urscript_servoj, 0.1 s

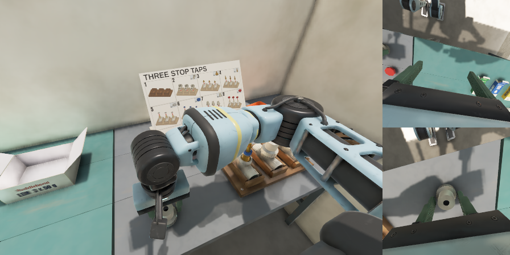R joints 118 22 -89 116 86 -91 95, 403 -38 835, 0 0 -100, 2 100 0, 53. L joints 141 64 -80 134 -65 103 -106, 349 260 995, 0 0 -100, 0 100 0, 110. Torso joints 332. Base. Camera 218 -32 1245, 73 -29 -62, -37 -93 0
servoj([2.0550, 0.3806, -1.5570, 2.0292, 1.4976, -1.5850, 1.6652]) # right
rq_move(132) # right
servoj([2.4535, 1.1143, -1.4006, 2.3402, -1.1410, 1.7917, -1.8549]) # left
rq_move(0) # left
set_torso([0.332])
set_base([0.000, 0.000, 0.0000])

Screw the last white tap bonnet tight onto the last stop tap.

rq_move(220) # right
set_base([0.000, 0.000, 0.0002])
